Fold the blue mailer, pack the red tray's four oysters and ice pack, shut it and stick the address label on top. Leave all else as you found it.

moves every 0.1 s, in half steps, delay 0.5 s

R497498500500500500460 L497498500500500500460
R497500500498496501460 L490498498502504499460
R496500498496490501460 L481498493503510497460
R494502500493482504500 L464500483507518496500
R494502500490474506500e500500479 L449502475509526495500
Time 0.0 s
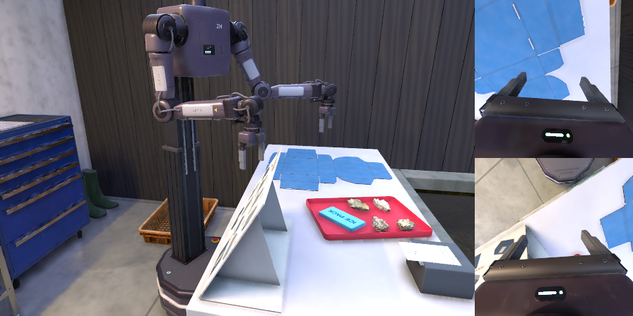C519 R516600517500600500561500579110e432552551 L623600655500600500561500579110e532545645

R496504498488470508460 L441504472510532494460
R494504500488468508460 L441504472513534494460
R494504500487468509460 L441504472513534494460
R497502500485468507460 L441504472512534495460
R497500500500500500460 L497498500500500500461
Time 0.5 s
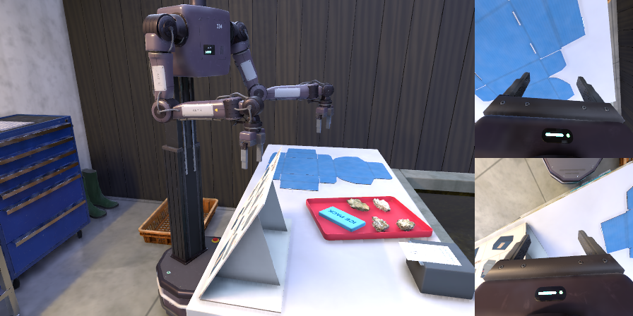C519 R515600517497600494550507586083e431552548 L616601652503600504571495570082e523548645

hold
hold
hold
hold
R494498500 L494496500
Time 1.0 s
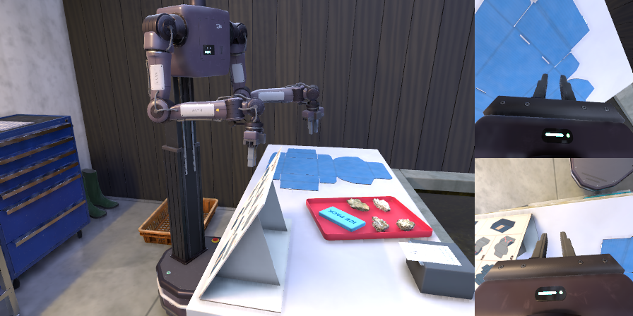C519 R515601517494599484530517594011e429552541 L604601647509599512584486552010e510551650

R497500503497494497500 L489500491503506497500
R501502507495488494500 L484504479507512496500
R505506512491480492500 L477508464510520494500
R507508518488472489500 L469510455515528493500
R507510518485470486500 L464512449516530491500
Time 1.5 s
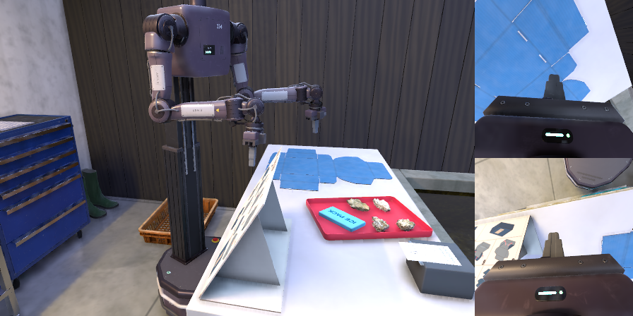C519 R515601517494599486533515593000e430552542 L606601647508599511583487555000e511551649

R506510519485470486500 L463512445516530491500
R507508520485470486500 L464512444516532491500
R508510522487468488500 L466512445515532493500
R511510522487468488500 L466512445515530493500
R511508522487468488500 L464512444516530491500
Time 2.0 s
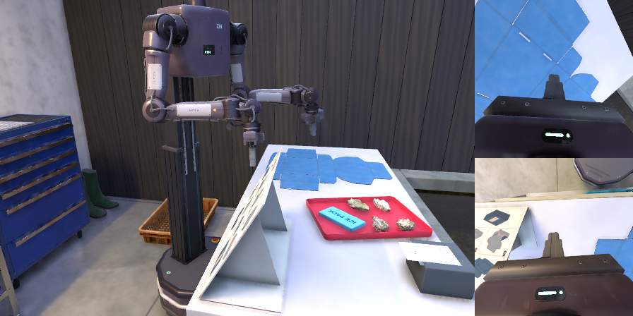C519 R517603520506597476515523596000e423550534 L600604637517597520591477534000e506550659

R508508522487470488500 L464512444516532491500
R506510522487470488500 L463512445515532493500
R504510520487468491500 L463512445515532493500
R504510517485468492500 L463514445515532493500
R503508513486468493500 L464514444516532494500
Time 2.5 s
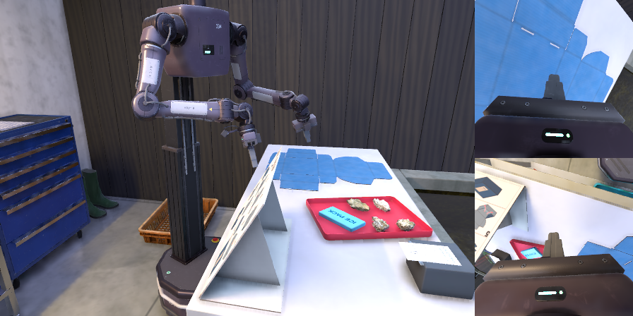C519 R520606526526591468489536593000e421542515 L591608622532591528594466502000e514543674

R502508509486468496500 L463512442518532493500
R501508507484468500500 L462512443516532491500
R501508502486468502500 L463510445515532493500
R500508497485470505500 L465510448515532495500
R499508493484470506500 L470508450515532495500
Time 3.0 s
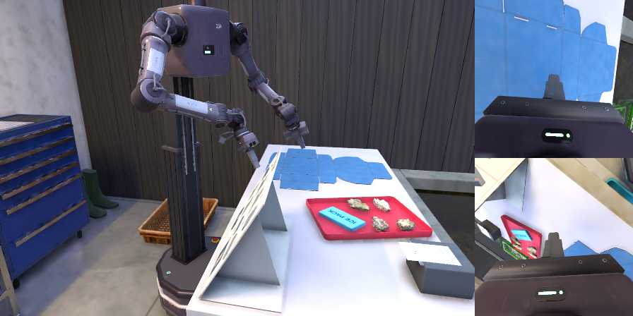C519 R522608531543583466468550580000e430530499 L582612606547583529587462469000e533537673

R501506492484468509500e517480486 L474506454515532495500
R499506487484470509500 L477504459513532497500
R499506487484470509500 L483504462510534499500
R498508486482470510500 L487500466510534499500
R499508487482470510500 L488498471511534501500
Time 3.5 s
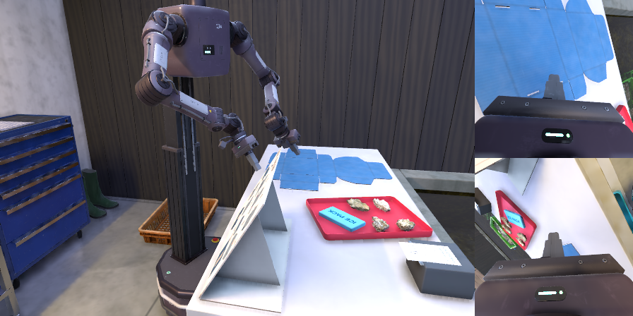C519 R523611530551580468445559559000e436525494 L573615591561575524570463439000e546534659

R498506489485468510500 L492498472510534502500
R499506487485468510500 L495496476508534503500
R499508487482470510500 L496494477510536505500
R501504489484470509500 L494496478510536505500
R498502491485470510500 L494496478508534503500
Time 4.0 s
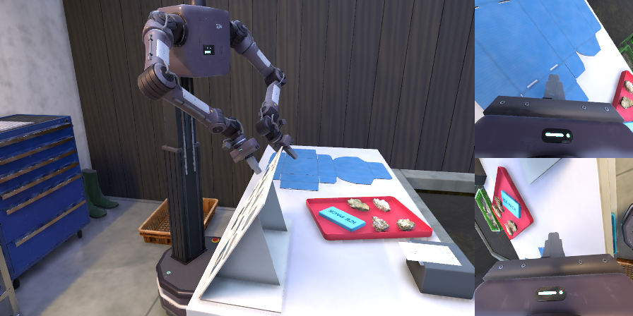C519 R523613526553580470426560530000e440520490 L569615581569572512546470416000e552531650

R499500493484470512500 L495496476508534503500
R499496496484470512500 L495494476508534503500
R500492497485470513500e518480493 L494494478510534502500
R498490501485470513500e520480493 L494496478511536504500
R501486504486472515500 L493496477510536505500
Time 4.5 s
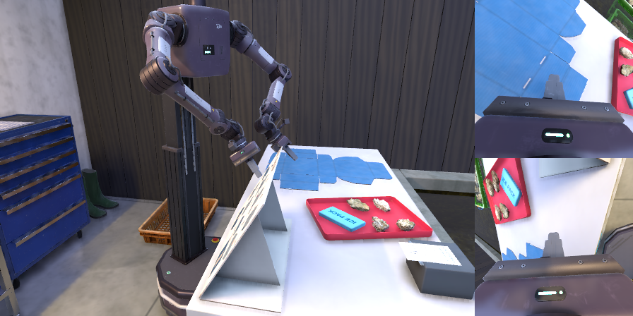C519 R524615523553581474416555498000e443515488 L568614574567574495516479403000e557525648

R498482507485472516500 L493496477508534503500
R499478508485472516500 L494496478508534503500
R499476511486472517500 L492496478508534503500
R502474511486472517500 L493494480508534503500
R499474511486472517500 L493496480508534503500
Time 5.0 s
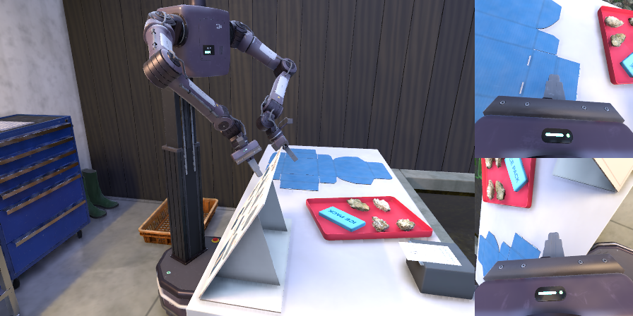C519 R524613522550584477415541466000e447510486 L567614567561577481483489402000e563518644

R499474511486472517500 L494496484508526503500
R499476511486474517500 L494496490505516503500
R498482507489480515500 L496498495501508502500
R500486506492486509500
R498492504
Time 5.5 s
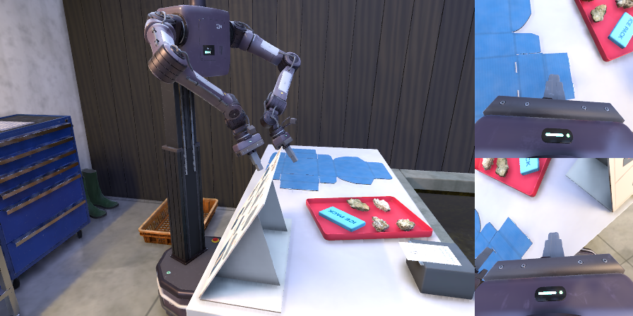C519 R524607525542588478424521439000e451506486 L566613561550581469453495412000e567511641

R497496503498498501500
hold
hold
L498498501
hold
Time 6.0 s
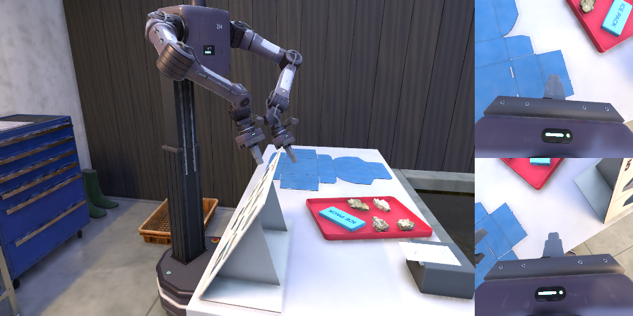C519 R525602526537590476433508426000e456505487 L565613560546582467446497416000e567510641

hold
R497500503 L497496503
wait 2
R498498501
hold
B499503505
B496511517
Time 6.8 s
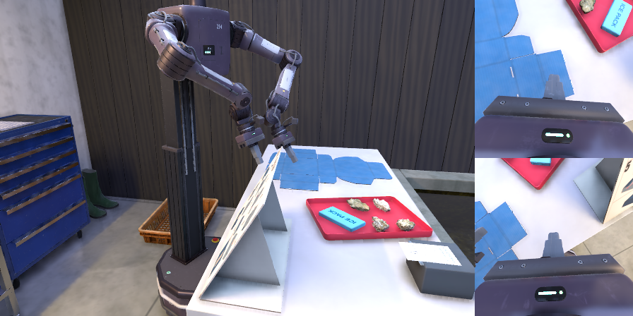C519 R524602527536590476433507426000e456505487 L565612560546582467446497416000e567510641

B494519528
B494519529
L504500510 B496512518
hold
B500500500
B500500501
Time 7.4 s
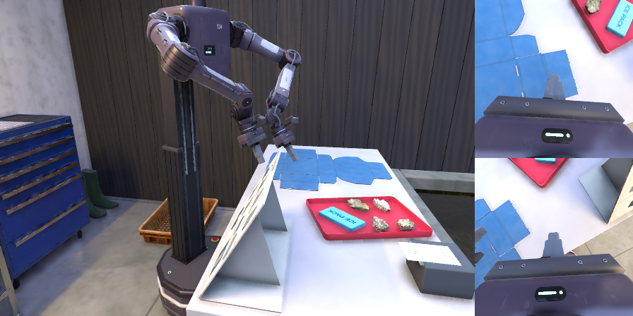C519 R529603533538590478437508423000e463505491 L568612568548582470450497413000e567510650

B499501504
B499503506
B499505508
B498507509
B498507509
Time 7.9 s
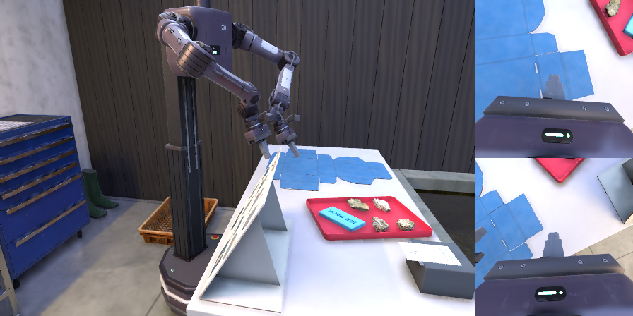C519 R533602539538590479439508421000e468505495 L570612576549582471453497412000e567510657

B498507510
B498507511
B497508512
B497508513
B497509514
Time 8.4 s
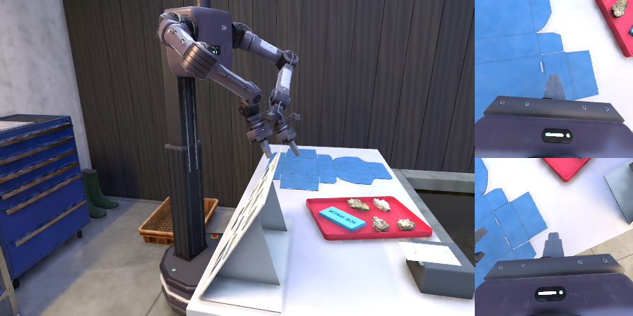C519 R536602546539590480442507419000e473505498 L573612583550582472456497410000e566510664

B497509515
B497510515
B497510515
B497510515
B496510516
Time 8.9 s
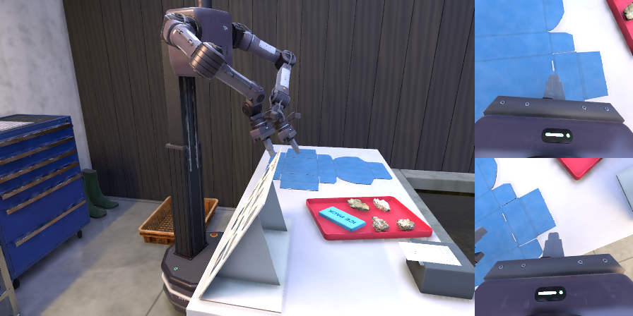C519 R540602554540590482446507416000e479505504 L575612593551582475460497408000e565510673

B496510516
B497510515
B497510515
B497510515
B497509515
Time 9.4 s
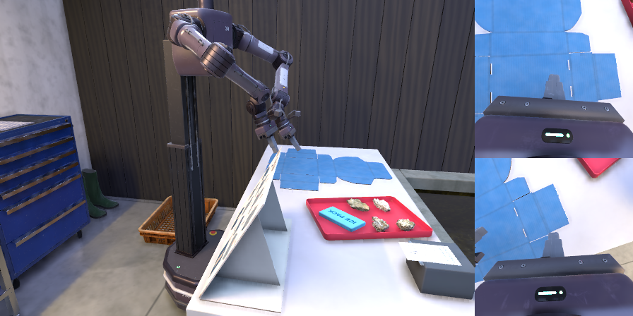C519 R545602565541590485451507413000e487505511 L578612606552582478466497406000e563510685

B497509514
B497508513
B497508512
B498507511
B498507510
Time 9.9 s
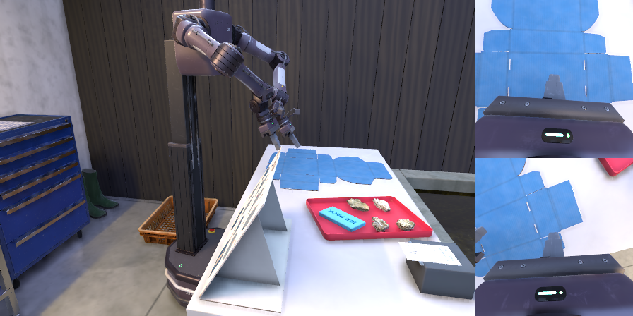C519 R549602576541590487456507410000e495505519 L579612618553582481471497404000e560510697

B498506510
B498506509
B499505507
B499504505
B499503504
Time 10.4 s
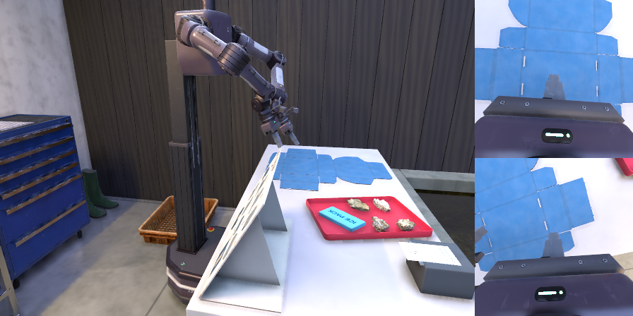C519 R552602584542590489460507409000e500505525 L580612628554582483475497403000e557510706

B499502504
hold
hold
hold
hold
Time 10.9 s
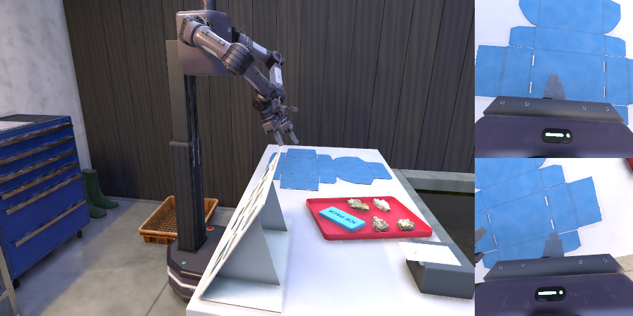C519 R554602590542590490463507408000e503505529 L580612634555582485478497403000e555510711

hold
hold
hold
hold
hold
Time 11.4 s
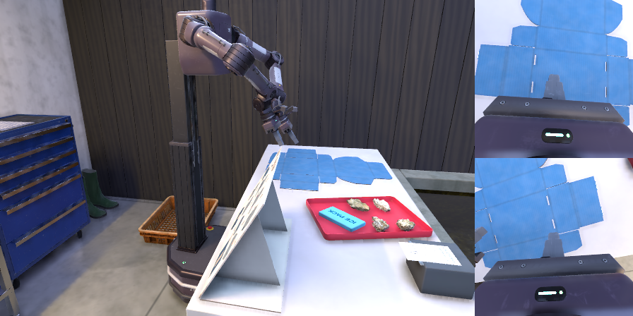C519 R554602590542590490463507407000e503505529 L580612635555582485478497402000e555510712

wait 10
R497504500
R497510500e501512502 L497496500e501508504
R497518500e501522502 Le499516508
R498524501e501528502 Le499520511
R498528501e501530502 L498498501e499522511
R498532501e501534502 Le501526513
R499536498e500538500 Le499530514
R499538498e500540500 Le498532513
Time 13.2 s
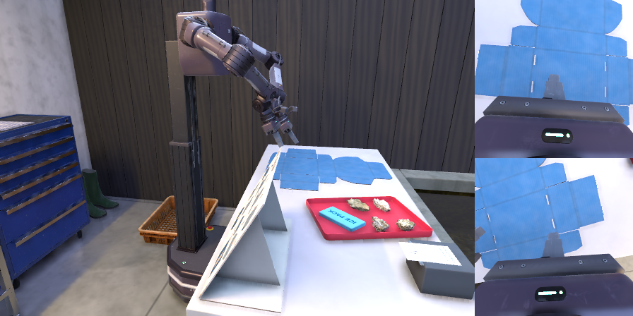C519 R553605590542590490463507407000e503508529 L580612635555582485478497402000e555511713

R497538500e501540502 Le499532511
R497536500e501538502 Le499534508
R498532501e501536502 Le498532507
R498528501e501530502 Le498528504
R497524500e501524502 L500500500e500524503
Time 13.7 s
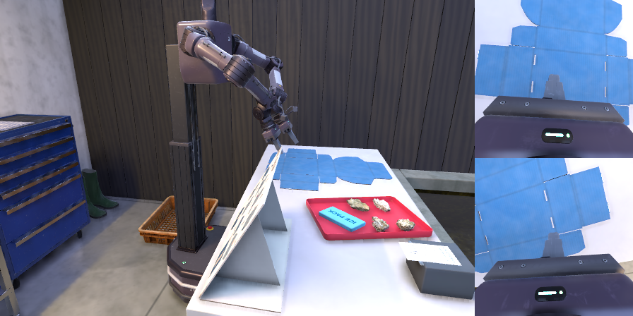C519 R554615590542590490463507407000e503518529 L580612635555582485478497402000e554519717

R497520500e501520502 Le500518500
R497512500e501512502 L497502500
Re501506502 L497500500
hold
hold
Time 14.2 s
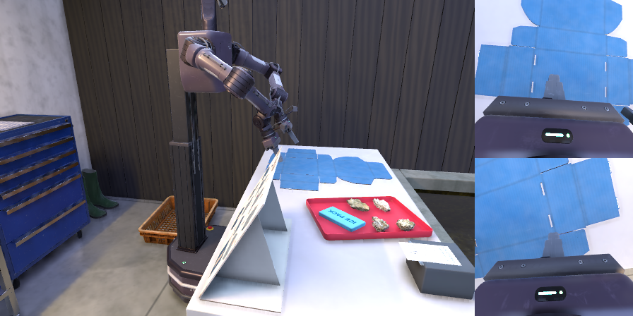C519 R554624590542590490463507407000e504527529 L580612635555582485478497402000e554526720

hold
Le508490491
Le520472480
L499498498e528460471
Le528456468
Le525456465
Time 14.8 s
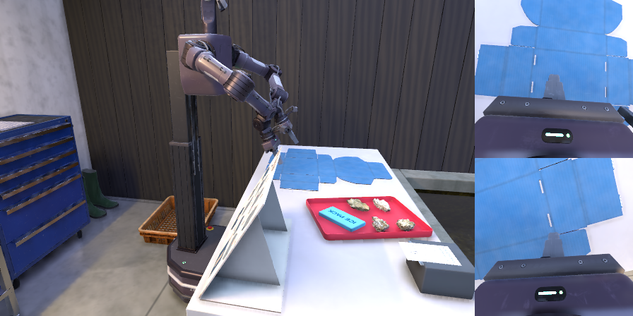C519 R554625590542590490463507407000e503528529 L580612635555582485478497402000e554528720

Le524454461
Le523452456
Le517460462
hold
hold
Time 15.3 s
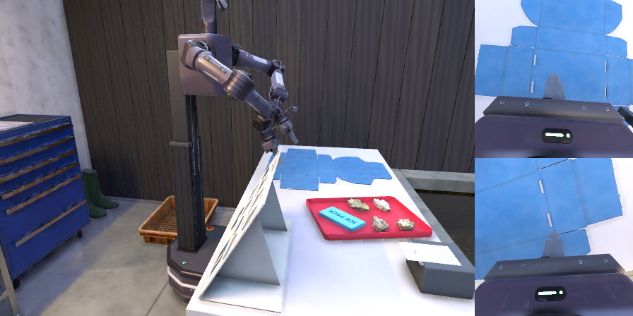C519 R554625590542590490463507407000e503528529 L580612635555582485478497402000e560518713

hold
R519504507505494503500 L493520519504500507500
R542508514509488508500 L485544537509498516500
R548508522505486512500 L480556541510500523500
R541506526498484513500 L476554537509504526500e498508504
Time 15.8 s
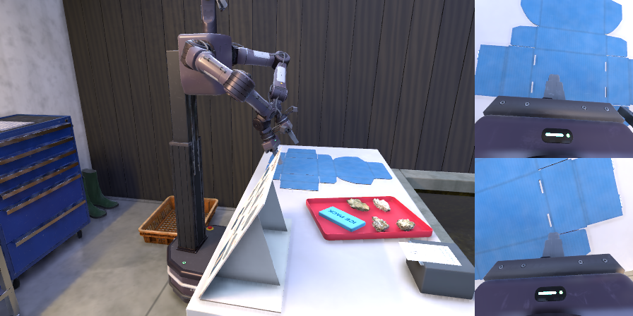C519 R553625590542590490463507407000e503528529 L580612635555582485478497402000e563510706

R525502526489486509500 L480542528507504523500
R509500519485490505500 L483528517504502517500e495514507
R499498511491494502500 L488514508502502509500
hold
L497498497500500500500
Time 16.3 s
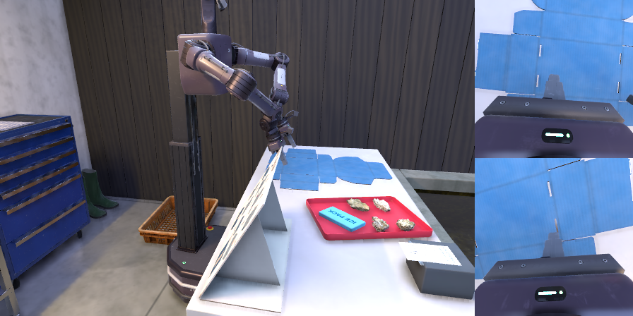C519 R562627593537593497471508405000e509528534 L577622642543590490478500402000e563512708

hold
hold
hold
R498512501 L497512500
R497526500 L497526500
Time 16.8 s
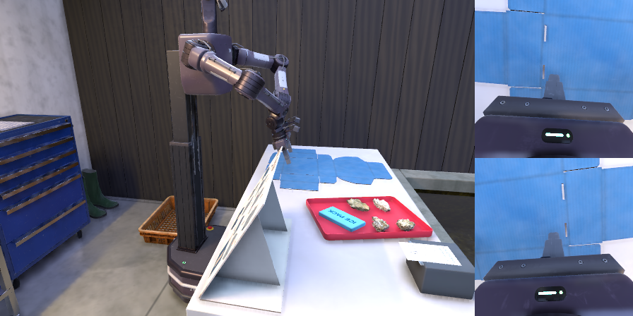C519 R564627597533594493477500403000e513528540 L574628645533594492476500403000e562514710

R497536500 L497536500
R499538498 L500538500
R499534498 L498534501
R497524500 L497522500e496520498
R490510501 L490512501e492522507
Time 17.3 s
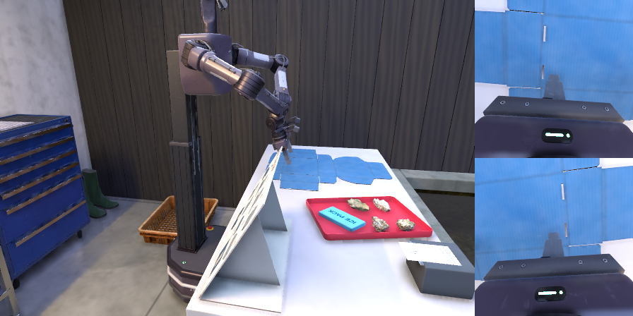C519 R564630597533594493477500403000e513529540 L574630645533594492477500403000e562516709

R481512503498502501500 L482512500e492520509
R461512504500502503500 L463512503500502503500
R440512507 L443512504501504504500
R424512507500502503500 L427512508501504504500
R416512507 L423512509501504504500
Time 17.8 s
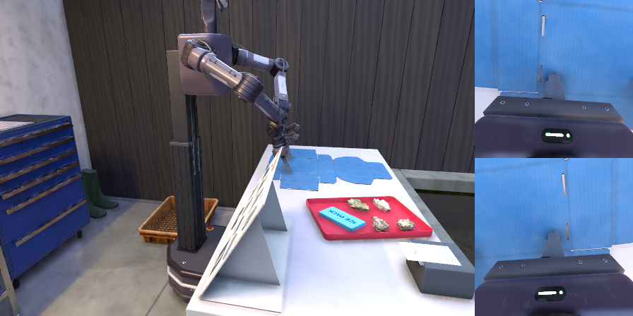C519 R564637597534594492477501403000e513532542 L575637645534594492477500403000e561521708

R426512506501502504500 L431512509501504504500
R439512506501502504500 L443512507
R456512504 L457512505501502504500
R467512502 L470512505
R474512501 L476512505
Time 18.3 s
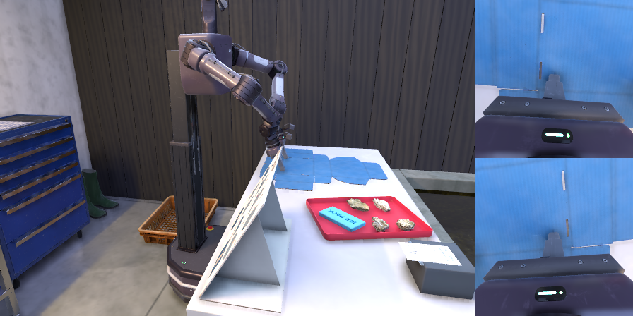C519 R553637598535593491474500403000e509534539 L564637646535593491475500403000e559524710

R479510500 L480510504500502503500
R489500499e504496499 L484500503
R502486499501500504540 L490486504
R524470500501502504540 L493470501
R539462506502500509540 L486462496499500498500
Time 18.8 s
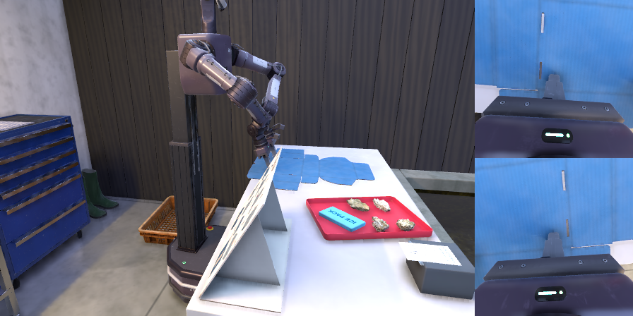C519 R542637599534593491473500404000e506536537 L554637646534594491474500404000e559525710

R558476518504498517540 L462474493499498496500e502504487
R574494531507498526540 L442492492499498493500
R582502537508498530540 L430502489499500493500
R582506537508498530540 L427506489499498493500
R567510532508498525540 L426506490498498491500
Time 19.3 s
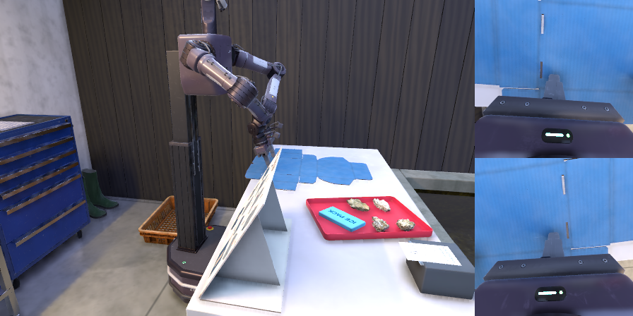C519 R544633599531595491473500404000e508534538 L551633647533594490473500404000e558524713

R551516522506500519535 L424506489498498491500
R529522509 L426506488498500491500
R513526499501500502500 L431506488499500493500
R506524495 L447504491498498494500
R503516495 L465502493499498496500
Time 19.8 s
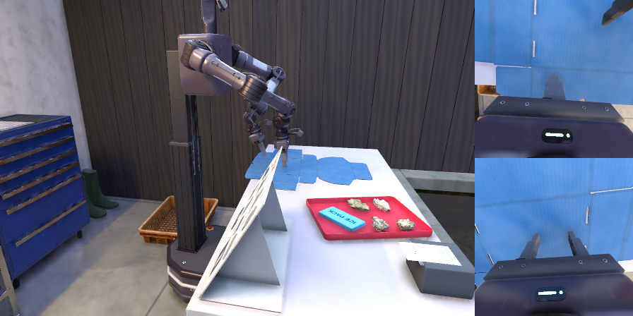C519 R565632608506600498475500403072e521533557 L535631644539591490474500403000e555536706

R502510496 L485500497
hold
L502500499
hold
R500510497 L502502499
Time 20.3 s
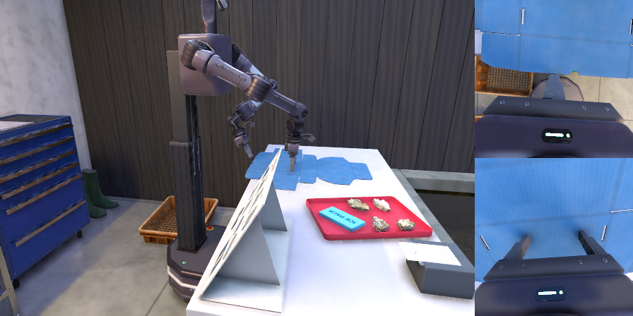C519 R572638610500600500475500403100e522535567 L518633642545588488475500403000e546550703

L502510499
L502522499
L503532497
L509536495500498500500
L516530494
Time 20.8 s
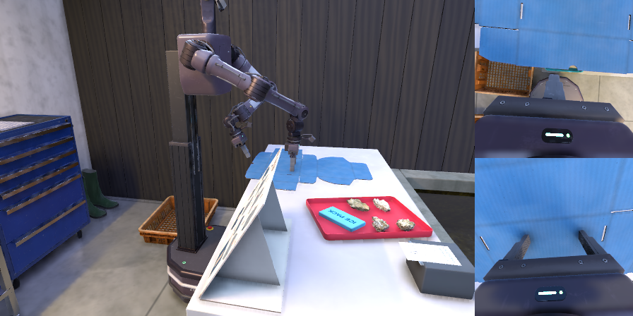C519 R572638610500600500475500403100e523535567 L517633641545588488475500403000e546550702

L522520494
L519508494
L513498497
L506488498
L504480499
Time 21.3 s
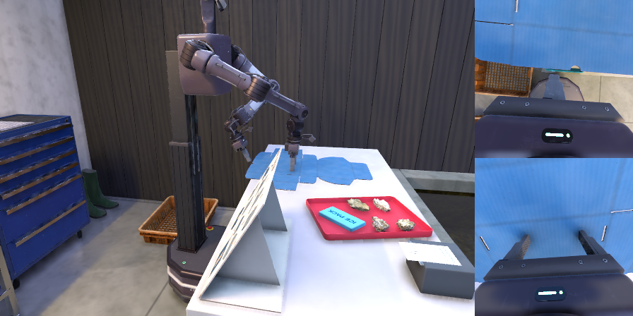C519 R572638610500600500475500403100e523535567 L519640641546588489476500403000e550547693

L504476499
L506472498
L509466495
L513462494
L522462492
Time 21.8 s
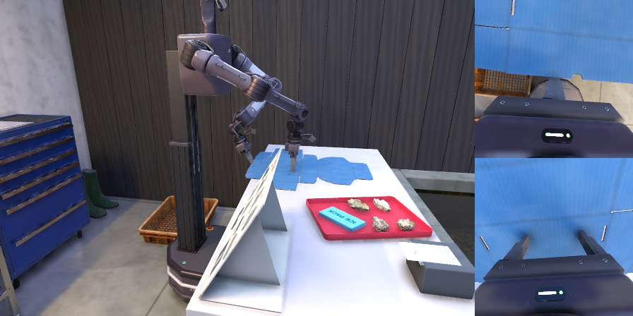C519 R572638610500600500475500403100e523535567 L522641640545588489476500403000e551546694

R495514497 L529462491
L536462490
L541464489
L544472486
L546480486
